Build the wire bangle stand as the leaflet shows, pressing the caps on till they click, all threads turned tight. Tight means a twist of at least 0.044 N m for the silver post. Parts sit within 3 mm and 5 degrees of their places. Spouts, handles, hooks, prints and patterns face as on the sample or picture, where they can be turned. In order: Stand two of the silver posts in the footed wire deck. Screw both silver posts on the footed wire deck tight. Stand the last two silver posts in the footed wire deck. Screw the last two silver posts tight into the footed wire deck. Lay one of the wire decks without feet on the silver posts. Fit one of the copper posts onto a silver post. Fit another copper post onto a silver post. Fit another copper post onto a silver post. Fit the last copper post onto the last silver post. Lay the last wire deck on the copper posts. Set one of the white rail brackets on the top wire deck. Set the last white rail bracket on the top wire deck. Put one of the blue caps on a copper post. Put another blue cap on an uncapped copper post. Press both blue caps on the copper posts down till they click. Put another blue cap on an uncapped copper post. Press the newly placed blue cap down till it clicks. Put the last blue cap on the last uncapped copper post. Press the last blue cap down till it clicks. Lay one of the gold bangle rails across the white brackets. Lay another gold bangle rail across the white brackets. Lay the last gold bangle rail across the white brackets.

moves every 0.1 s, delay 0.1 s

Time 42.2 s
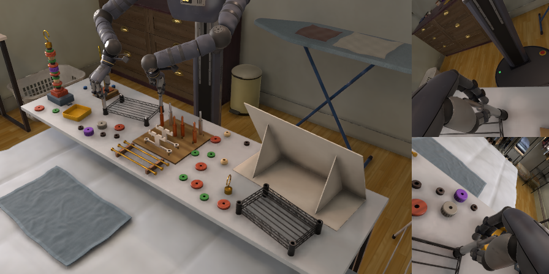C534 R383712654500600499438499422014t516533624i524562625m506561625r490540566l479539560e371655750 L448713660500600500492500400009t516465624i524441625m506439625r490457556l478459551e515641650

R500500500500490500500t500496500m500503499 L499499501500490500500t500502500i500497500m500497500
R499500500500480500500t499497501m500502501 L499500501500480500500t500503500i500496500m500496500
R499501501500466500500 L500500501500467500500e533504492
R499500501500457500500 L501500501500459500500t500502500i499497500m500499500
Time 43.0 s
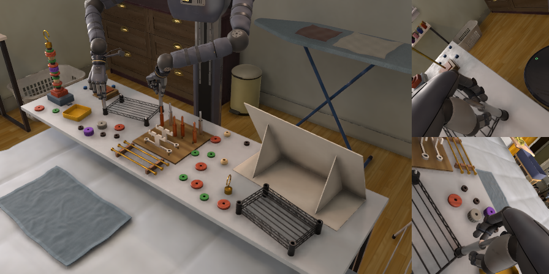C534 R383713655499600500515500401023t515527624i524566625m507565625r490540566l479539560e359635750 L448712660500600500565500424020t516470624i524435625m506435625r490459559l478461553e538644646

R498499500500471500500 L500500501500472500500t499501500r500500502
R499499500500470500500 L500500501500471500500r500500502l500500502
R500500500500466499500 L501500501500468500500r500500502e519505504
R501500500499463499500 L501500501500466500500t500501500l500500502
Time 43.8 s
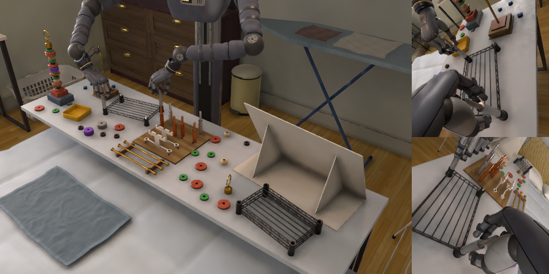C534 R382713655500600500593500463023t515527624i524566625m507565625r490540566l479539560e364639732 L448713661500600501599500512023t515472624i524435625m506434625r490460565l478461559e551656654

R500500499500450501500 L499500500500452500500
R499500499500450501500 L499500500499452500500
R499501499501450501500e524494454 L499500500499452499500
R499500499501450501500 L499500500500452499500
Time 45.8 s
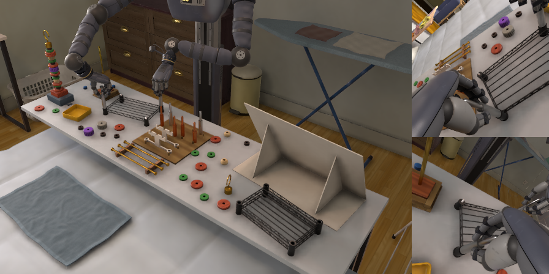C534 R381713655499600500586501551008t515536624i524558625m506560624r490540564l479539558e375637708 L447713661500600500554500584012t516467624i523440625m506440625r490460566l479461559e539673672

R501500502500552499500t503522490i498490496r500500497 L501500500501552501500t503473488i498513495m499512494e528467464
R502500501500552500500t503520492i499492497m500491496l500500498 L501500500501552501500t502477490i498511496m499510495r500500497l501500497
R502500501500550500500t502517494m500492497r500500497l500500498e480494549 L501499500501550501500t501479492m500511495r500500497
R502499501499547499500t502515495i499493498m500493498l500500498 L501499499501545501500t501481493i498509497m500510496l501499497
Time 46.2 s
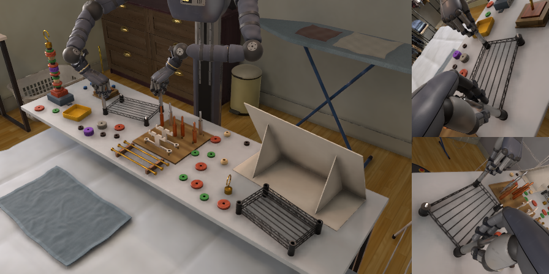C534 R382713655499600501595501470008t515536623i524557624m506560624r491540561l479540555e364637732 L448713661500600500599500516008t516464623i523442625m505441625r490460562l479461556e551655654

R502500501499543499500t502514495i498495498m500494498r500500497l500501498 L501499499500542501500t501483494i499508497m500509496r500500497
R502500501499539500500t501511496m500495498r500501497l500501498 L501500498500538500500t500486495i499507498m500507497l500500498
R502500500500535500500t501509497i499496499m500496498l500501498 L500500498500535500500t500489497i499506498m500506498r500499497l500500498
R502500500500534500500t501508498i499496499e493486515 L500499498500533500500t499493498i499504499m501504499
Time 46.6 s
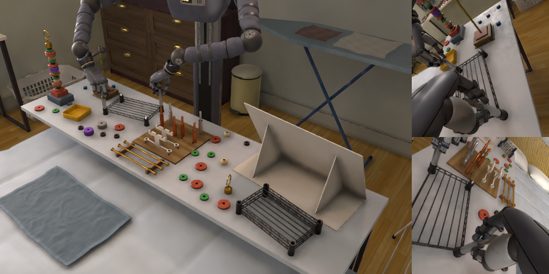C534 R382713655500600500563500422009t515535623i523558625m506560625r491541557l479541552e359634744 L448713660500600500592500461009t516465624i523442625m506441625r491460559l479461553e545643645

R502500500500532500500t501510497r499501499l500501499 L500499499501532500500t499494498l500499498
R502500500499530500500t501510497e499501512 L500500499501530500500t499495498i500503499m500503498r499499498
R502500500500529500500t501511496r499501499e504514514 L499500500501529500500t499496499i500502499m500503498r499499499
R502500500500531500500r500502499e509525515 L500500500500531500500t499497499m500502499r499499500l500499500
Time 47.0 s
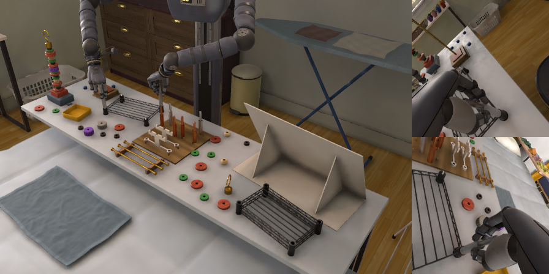C534 R383713655500600500523500403009t514535624i523558625m506560625r490542556l478542551e359633750 L448713660500600501566500425010t516466624i524442625m506440625r490458557l479460552e537643645

R503501499500536500500t502510497e516536515 L500500500500536500500t499493498i499503499m500504499l500499501
R502500499500540500500t502512496i500495498m500494498e522544512 L500500500500539500500t500488496i499505498m500506498
R500500499500537500500t503513496 L499499500500535501500t500487496i499506498r500499499l500499500
R500500499500530500500t503514496i499494498m500492497 L499499500499528501500
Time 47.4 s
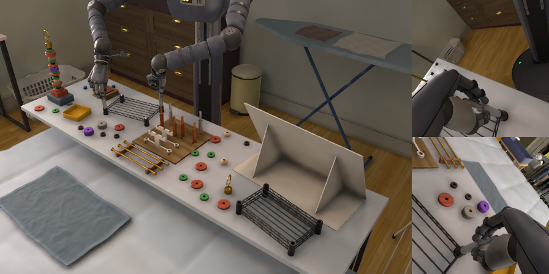C534 R383713655500600500472500404009t514535623i524557625m506560625r490543556l478542551e366648754 L448713660500600501520501402009t516466624i524442625m507441625r490458557l478459552e523642647

R500500500500519500500 L500499500499518500500l500500499
R501500500t502513496 L500500500t500489497i499505499
Rt501511497m500494498 Lt499490497i499504499
Rt501506498i499497499m500496499 Lt499491498m499505498
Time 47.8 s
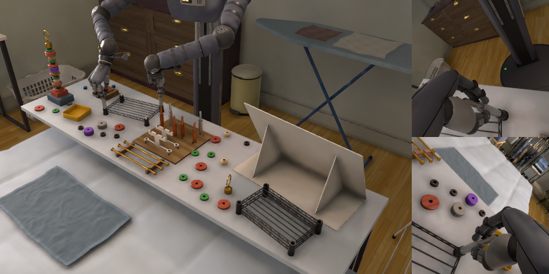C534 R383713655500600499456499410009t515535624i523558625m506560625r490543556l478542551e368652753 L448713660500600500504500400009t516466624i524442625m507441625r490457556l478458551e518641648

Rt501505499i500497499m500497499 Lt499493498i499503499m499504498
Rt501504499i500498500r500500501 Lt499495499i499502500m500503499
Rt501502499m500498499 Lt499497499i500501499m500502499
R500500501500499500500t500501500i499500500m500499500r500500499 L500500500500499500500t500499500i500501500m500501500
R500501500500496500500t500499500i499501500m500501500r500500499 L500500500500496500500t500501500i500499500m500499500
R500501500500491500500t500498500i500503500m500503500 L500500501500491500500t500502500i500498500m500498500
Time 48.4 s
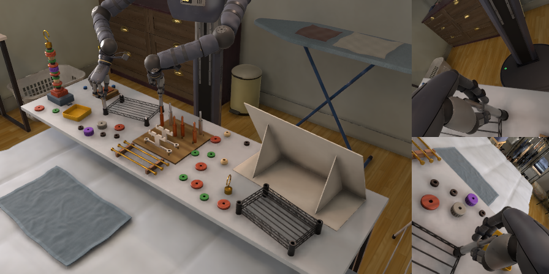C534 R383713655500600499458499409011t515534624i523559625m506561625r490543556l478542551e368651753 L448713660500600500506500400011t516467624i524441625m506440626r490457556l478458551e519641648

R500500500500482500500t500497500i500504500m500504500 L500500501500482500500t500504500i500496500m500496500
R501501501501467500500t500496500i500504500m500504500 L500500501500467500500t500504500i500495500m500496500e532504494
R500500501500458500500m500503500r500500501e480463494 L501500500500458500500
R499498500499461500500t500497500i500502500m500501500r500497503l500499501e480460488 L501500500501461500500i500497500m500498500r500501504l501501503
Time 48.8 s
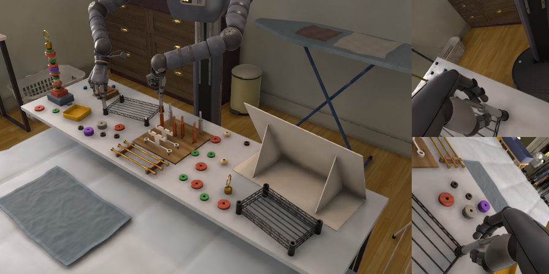C534 R383713655500600501500501400019t515530624i523563625m506566625r490543556l478542551e363642753 L448713660500600500547500412020t515471624i524436625m506436626r490457556l478458551e531643646

R497498500499467500500i500502500r500498506l501498505 L501500500501467501500l500501503
R497499500500470500500r500499504l500498504e493482487 L500500501500469501500r500503505l501502506
R498500501500470500500r500500503l500500504 L500500501500469500500r500501505
R499499500500468500500i501501500r500501504l500499504 L500500501501469500500r500501505l500500503e522509505
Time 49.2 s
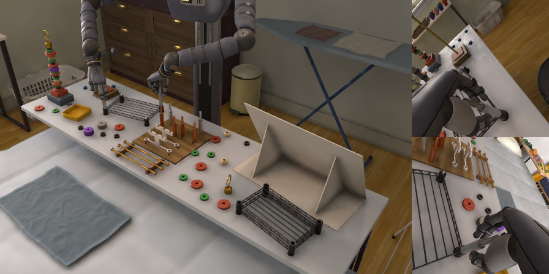C534 R382713655499600500544501410022t515529624i523565625m506566625r490541561l478540555e359633748 L448713660500600500582500443022t515471624i524435625m506435626r490460562l479461557e542643645

R501499500500467499500l501499504 L500499501500469500500l500500502e521516510
R501499500500465499500r500500502 L501500501500466500500r500500502l500500502
R501500500500463500500r500499501 L501500500500463500500r500500501
R500500500500460500500r500499501 L500501500500460500500r500500501
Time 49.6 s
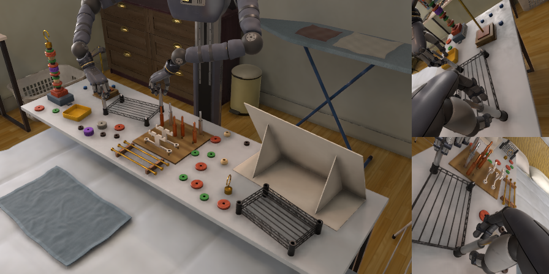C534 R382713655500600500582500443022t515528624i524566625m506566625r490541564l479539559e362637740 L448713661500600500599500489022t515472624i524435625m506435626r490460565l478461559e550650650

R499499499500456500500 L499500501500456500500
R499500499500451500500r500499501e517503454 L499500500500451500500
R499500499500449500500 L499500499500448500500
R499500499500448501500 L499500499500448499500
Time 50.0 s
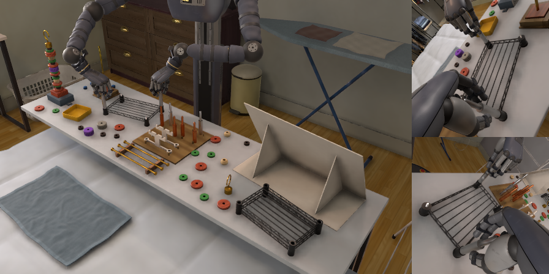C534 R382713655501600499600500508022t515528624i524566625m506566625r490540566l479539559e368639722 L448713661499600501584500554022t515472624i524435625m506435626r490460566l478461559e549665663

R499500500500448501500 L499500500500448499500
R499500500501450501500 L499500501499450499500e462523534
R499500499501459501500 L500501501499459499500
R499500499500471501500 L500500501500471498500
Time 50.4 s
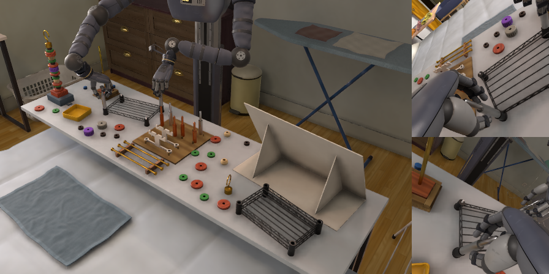C534 R382713654501600500571500570022t515528624i524566625m506566625r490540566l479539559e378638706 L447713661498600500530500595022t515472624i524435625m506435626r490460566l478461559e536676677

R499501500500484501500 L501501501500484498500
L500500501
R500500500
hold
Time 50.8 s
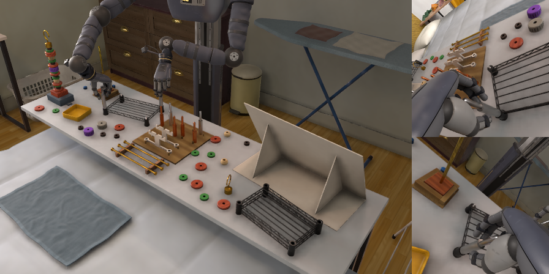C534 R381713654501600500561500580022t515528624i524566625m506566625r490540566l479539559e380638704 L447713661500600500516500599022t515472624i524435625m506435626r490460566l478461559e532677680

Rt500504500i500496500m500496500 Lt500496500i500504500m500505500
R500500500500501501500i500495500m500495500 L500500500500501500500t500495500i500505500
R500500500500503501500t500504500i500495500 L500500500500503500500i500505500m500505500
R500500501500508500500t501503499i499498499m500498499 L500500500500507500500t500490498i499504499m500505498r500500499l501500499
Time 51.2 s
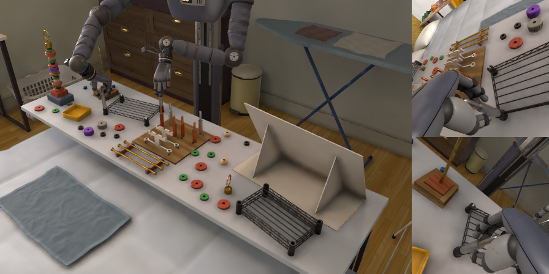C534 R381713654500600500562500578015t515532624i524561625m506562625r490540566l479539559e379638704 L447713661500600500518500598014t516467624i524439625m506439626r490460566l478461559e532677680

R501500501500515500500t502515495i498493497m500493496r500501498l500501499e493499507 L500500500500515500500t502480492i498509496m500510495r500500497l501500498
R501500501500529500500t503527489i498487495m500487494r500500497l500500497 L500500500500530500500t501488496i499505498m500506497
R500500501500542500500t503523490i498489496m500489495l501500497 L501500499500544501500t500495498i500501499m500503498r500500497l501500497e536482468
R501500502500549499500t503526489i498488496m499488495r500500497l501500497 L501499499500551501500t500492497i500502499m500504498r500500497
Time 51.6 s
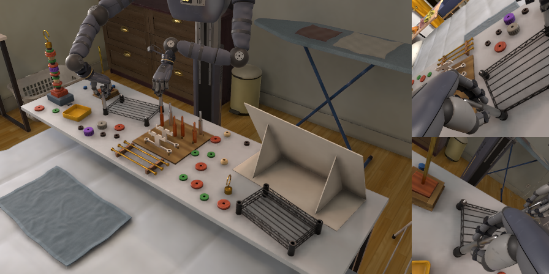C534 R382713654499600500588501548008t516536623i524558624m506560624r491540563l479539557e374639711 L448713661500600500556500583009t516465624i523441624m506440625r490460563l479461557e542673672

R501500502500551499500t503528487i498488495m499487494r500500497l501501498e475502546 L501500500500552500500t500486495i499504499m499506497l501500498
R501500502499551500500t503530486i498486495m499485493l500500498 L500500500501552500500t501482493i499507498m499508496r500500497l500500498
R502500501499550500500t503529487r500500497l500500498 L500499500501552501500t502477490i498509497m499511495l500500498
R502500501499546499500t502525489i498489496m500487495l500500498 L501499499501548501500t502477490r500500497l500500498
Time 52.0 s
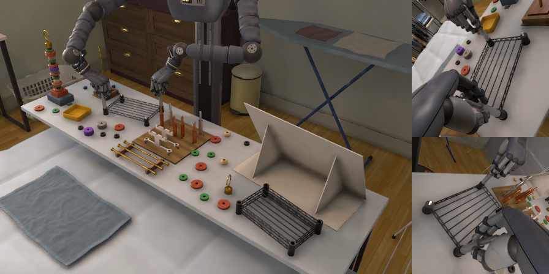C534 R382713655499600500599501485007t516536623i524557624m506560624r491540561l479540555e367639725 L448713661501600500595499531008t516464623i523442624m505440624r490460561l479461555e550663660

R502500501500542499500t502522491i498491497m500490496r499500497l500501498 L500499499501543501500t502477490i498509496m500512495r500499497l500499498
R502500501500539500500t501515495i498495498m500493497r499501498l500501498e489489531 L499499498501540501500l500499498
R502500501500537500500t501511497i499497499m500495498 L499499498500538501500t501478491i499509497m500511495
R501501501500536500500t500508498i499498500m500496499r500501499l500501499 L499499498500536500500t500480492i499508497m500510496r500499499l500499499
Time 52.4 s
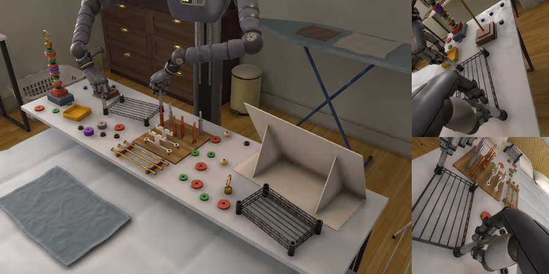C534 R382713655500600500568501426009t515535624i523558625m506560625r490541557l479540552e360635744 L448713660500600500593500463008t517464623i523442624m505441624r490459557l479460552e547646647

R501501500500534500500t500506498i500499500m500497499r500501499l500501499 L499499500500535500500t499481493i499508498l500499499
R502501500499532500500t500505499m500497499r500502499e498498514 L499499500501534501500t499483493i499507497m500509496
R502501500499531500500t500504499i500499499m500498499r500502500e503510515 L498499500501533500500t499484494i499506498r499499499
R503501500500532500500r500501501l500500501e509523516 L498499500500534500500t498487495i499505498m500507497
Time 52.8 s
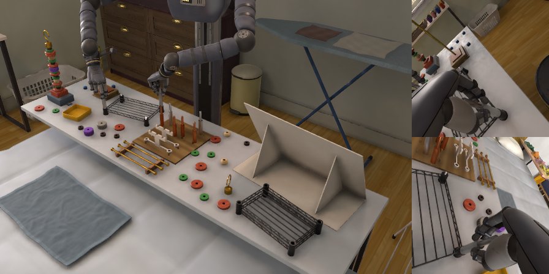C534 R383713655500600500526500403010t514534624i524558625m506561625r490542557l478541551e359635750 L448713660500600500564500423008t517464623i523442624m505440625r490458557l478459551e537644646

R502501500501536500500t502505499e516535515 L498499500500538500500t498487496i499504499r499499499
R501501500500540500500t503507498m500496499 L498499500500541500500t498487496r500499499
R501501499499538500500t503510497i499497500m499494498 L498499501500537500500
R501501499500530500500t503510497i499496499m499493497r500500499l501500499 L499499501500530500500t498488496m500506498
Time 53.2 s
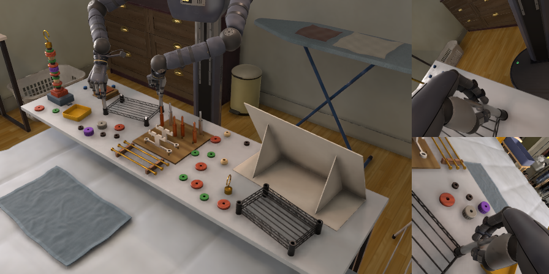C534 R383713655500600499473499404010t515535624i524559625m506561625r490542558l478541552e366648754 L448713660499600500515500401008t516464624i523442625m506440625r490457556l478459551e522643648

R501501499500518500500t502511497i499495499 L499499501500518500500t497489496i499504499m500505498
Rt502509497i499496499m500494498r500501498 Lt497491497i499503499
R501500500501502500500i499497499 L499500500500502499500t497492497
Rt502508498m500496499 Lt497493498m501505498
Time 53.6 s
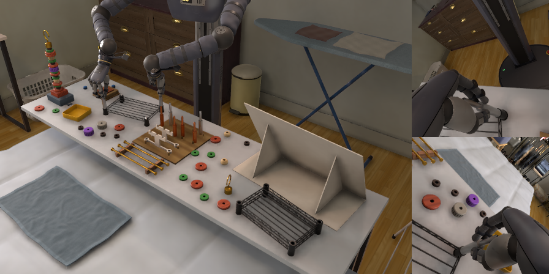C534 R383713655500600499458499409009t515535624i523558625m506561625r490543556l479541551e368651754 L448713660499600501499501400009t516464624i523441625m506440625r490457556l478459551e517642649

Rt502506498i500498499 Li500503499
Rt501505499m500496499 Lt498493498
R501501500500499500500t500502500i500499500m500498500 L499500501500499500500t499497499i500501500m499502499
R500501500500498500500t500499500i499500500m500501500 L499500501500498500500t501500500i499499500m499500500
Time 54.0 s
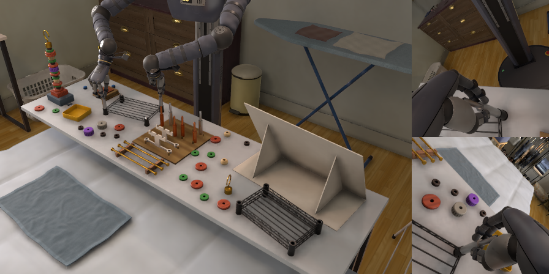C534 R383713655500600500458500409010t515534624i524558625m506561626r490543556l479541551e368651753 L448713660500600501499501400010t515465624i524441625m507439625r490457556l478459551e517642649

R500501500500493500500t500499500i500502500m500502500 L499500501500493500500t500502500i499498500m499498500
R500501500500488500500t500497500i500503500m500504500 L499500502500488500500t500503500i500496500m500497500e511500496
R500501501500477500500t500496500i500505500m500505500 L499500502500476500500t499503500i500496500m500496500
R500500501500466500500 L500500500500464500500
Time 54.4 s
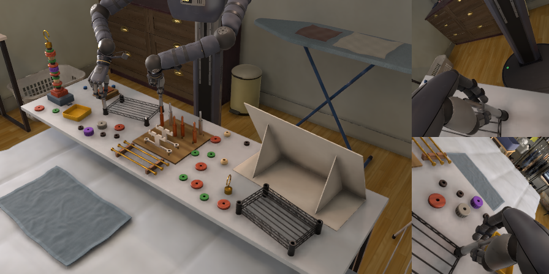C534 R383713655500600500477500403016t515532624i523561625m506564626r490543556l479541551e366648754 L447713660500600500518500402016t516468624i523438625m506436625r490457556l478459551e522643648

R499499501500462500500i500503500m500502500r500499502l500499502 L501500500500459500500t499501499
R498498500500464500500t500498500i500502500r500500504l501497503 L501500501500462500500e536502495
R498499500500467500500m501500500r500499505l500498505 L501500501500465500500t500502500i500499500r500501502l501502502
R498499500500468500500r500497505l500499503 L500499500500466500500r500502506l501502505
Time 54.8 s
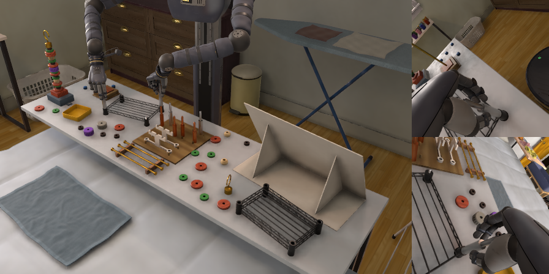C534 R383713655500600500523501403021t515529624i523564625m506566626r490543559l479539553e361640752 L448713660500600500563500423019t515469623i523436625m506435625r490457556l478459551e534644646

R498500501500467500500r500497504l500500502 L500500501501465500500t500502501r500502506e527508504
R500499500499466499500r500498503l500500502 L500500501501464500500i500499501r500501503e526517510
R501499500499465499500r500500502 L501501501500462500500r500500502l500500502
R500499500500463500500r500500502 L501500500500461500500m501500500r500500502l500500502
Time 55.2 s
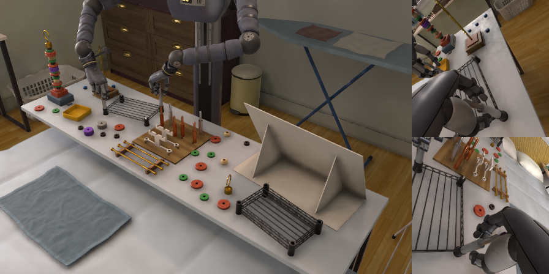C534 R382713655500600500570500429022t515528624i523565625m507566626r490540564l478539557e362640745 L448713661500600500596500471022t515471624i523435626m506435625r490459561l479461556e548649649

R499500500500461500500i500501500l501500502 L500500501500460500500e513526521
R499500499500458500500r500500502 L499500500500455500500r500500502l500500502
R500500500500454500500 L499500500500450500500r500500502
R500500500500451500500l500500501 L499500500499447500500r500500502l500500502
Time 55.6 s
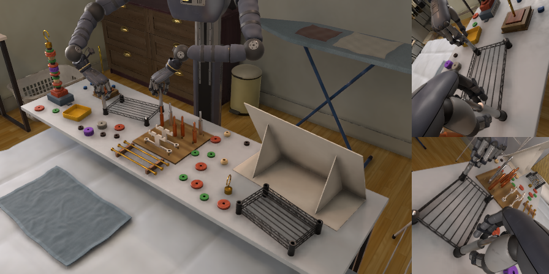C534 R382713655500600500598500482022t515528624i523566625m507566626r490540566l479539559e367643730 L448713661500600501594500534022t515472624i523435626m507435625r490459564l478461558e551662660

R499500499500450501500e519494451 L499500500499446499500r500500502e476536539
R499500499500450501500 L499500500500446499500l501500501
R498500499500451501500e520490457 L499500499500447499500
R499500500501458501500 L500501500499456499500
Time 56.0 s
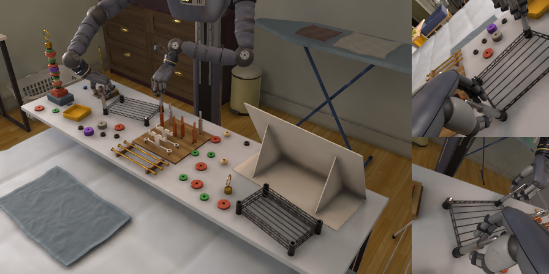C534 R382713655501600499585500552022t515528624i523566625m507566626r490540566l479539559e375640711 L447713661499600501543500590022t515472624i523435626m507435625r490459566l479461560e539676676

R499499500501469501500 L500501501499467499500
R500500500500482501500 L500501502500481499500
L500500501
hold
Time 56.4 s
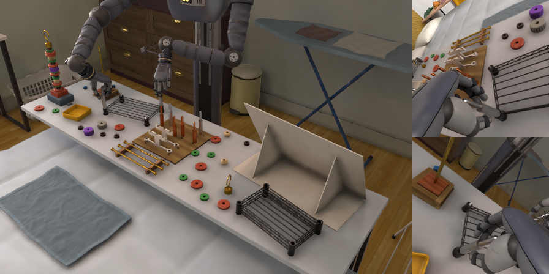C534 R381713655500600500566500575022t515528624i523566625m507566626r490540566l479539559e379639705 L447713661499600500512500599022t515472624i523435626m507435625r490459566l479461560e531678683

hold
R500500500500501500500t500502500i500499500m500497500 L500500500500501499500t500498500i500504500m500503500e500497496
R500500500500503500500t500505500i500496500m500494500 L500500500500503499500t500495500i500506500m500505500
R500500500500507500500 L500500500500508500500m500505500
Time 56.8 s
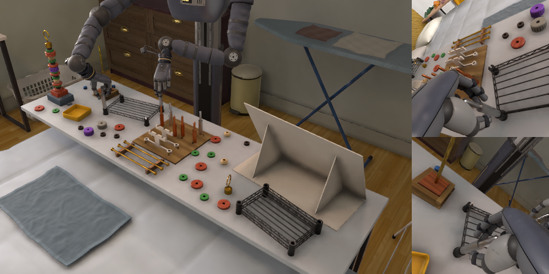C534 R381713654500600500567500574019t515530624i523565625m507564626r490540566l479539559e379639705 L447713661500600500514500599018t515470624i523438626m507437625r490459566l479461560e531677682

R500500501500514500500t500504500i500496500 L500500500500515500500t500496499i500504499m500502499
R500500501500529500500t501502499i500499500m500498499 L501500500500529500500t501486495i499508497m499507497r500500498l500500498
R501501501500543500500t502512496i500495499m499493497r500501498l500501498 L501500500500543500500t501490497i500505498m499505498r500500497e536485469
R500500501500549500500t503520492i499492497m499490495r500500497l501500497 L501500500500550501500t500492498l501500497
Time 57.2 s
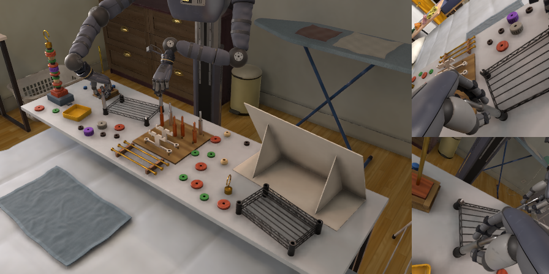C534 R382713655500600500591501542012t515534624i523561625m506561625r490540566l479539559e374641713 L447713661500600500552500585009t516465623i523442625m506440625r490459564l479461558e541674674

R501500501500550500500t503522491i499491496m499488494e477503546 L501500500500552501500t500487496i499506498m500506498r500500497
R501500502500550499500t502523490i498491496m499487494r500500497l501501498 L501500500500552500500t500484495i498507498m500507497r500500497l501500497
R501499501499550499500t502525489i498490496r500500497l500500498 L501500499501551500500t501484494i498507497
R502499501499547500500t502527488m500486493l500500498e484494546 L501500499501548501500t501483494i499508497m500509496r500500497l500500498
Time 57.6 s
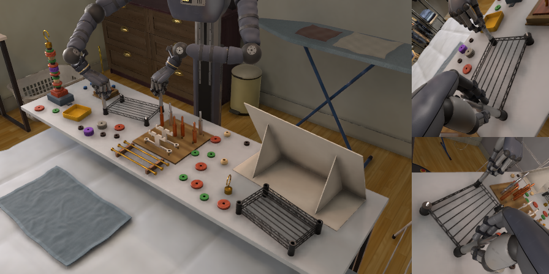C534 R382713655500600500598500480008t516536623i523559624m505560625r491540563l479540556e367642727 L448713661501600500594499535008t516465624i523443625m506440625r490459561l479461556e550665662

R502499500499544500500i498488496m500485493r500500497l500500498 L501500499501545501500t500486495i499507498m500507497l500500498
R502499500499541499500t502525489i499489496l500501498 L500500498501541501500t500487496i499506498r500499497l500500498
R502499500500538499500t501523491i499490497m500486494r499500497l500501498 L500500498501538501500t500489497i499505499m500506498l500499498
R502500500500535500500t501520492i499492497m501489495r499501497l500501498 L500500498500536500500t500491498i499504499m500505499r500499498l500499498e479481487
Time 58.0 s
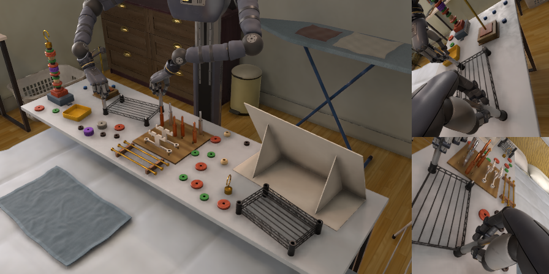C534 R382713655500600500562500422007t516536623i524558624m505560625r490540559l479540553e361638746 L448713661500600500594500467009t516465624i523443625m506440625r490459558l479460553e547647648

R502500500500534500500t500517494i499494498m500490496l500501498e496495515 L499500499500535500500t499493498i499503499m500504499r499499498
R503500500500533500500t500514495i499496498m499491496e502508516 L499500499500535500500t499495498i499502499m500503499l500499499
R503500499500533500500t500511496i499498499m499493497r500501499l500501499e510522517 L499500499500535501500t498497499m500502499r499499499
R503500499500537500500t500509497i499499499m500494497e519536517 L499500499500539500500t498498499i500501499m500501499r500500501l500500501
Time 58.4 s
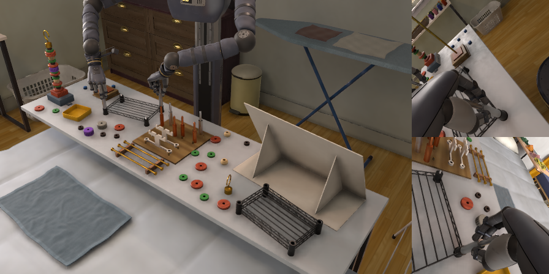C534 R383713655500600500518500402009t514535623i523558624m506560625r490541557l478541551e362641753 L448713660500600500566500425010t516466624i523442625m507440625r490458556l478459551e537644646

R502500499500544500500m500493497r500502499 L499500499500545500500t498497499r500500503l500500502
R501500499500542500500t502513496i499497499m500491496 L499500499501542500500t498496499m500502499
R500500499500534500500t503517494i499494498m500488495 L499499499501533500500t499492498i499504499m499504499r500500501
R500500499500521501500t503520493i499493498m500487495 L499499500500521500500t499487496i499506498m499506497r500500499l501500499
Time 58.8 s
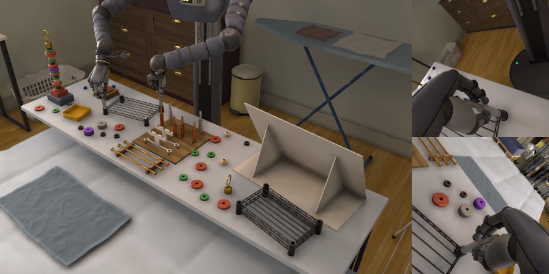C534 R383713655501600499463500407009t514536623i523559624m506561625r490543556l478542551e370654755 L448713660499600501515501401010t516466624i524442625m507439625r490458559l478459553e522643648

R501500500500509501500t502519493 Lt500486495i499507498m499508497r500499498
Rt502518493 Lt499488496m500507497r500499498l500499498
Rt501514495i499495499m499490496 L499499501500501500500t499490497m500506498r500499498
Lt499491497i499505499
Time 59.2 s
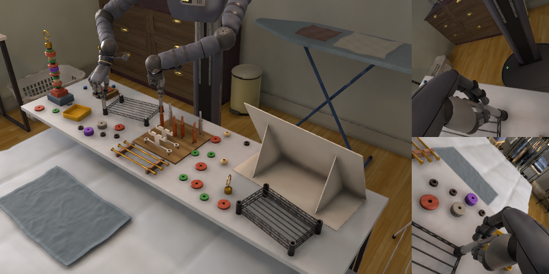C534 R383713654500600499456499410008t514536623i523559624m506561626r490543556l478542551e372656755 L448713660499600500507501400008t516465624i524443625m506440625r490457557l478458552e519643649

Rt501511496i499496499m500491496 Lt499492498i499504499m500504499
Rt501505498i500498499m500496498 L499500500500499500500t499496499i499502499m500502499
R500500500501499500500t501500500i500500499m501500500 L499500500500498500500t500499500i500500499m500500499r500500501
R500500500501495500500t500499500i500502500m500501500 L499500500500495500500t500501500i500498500m500498500
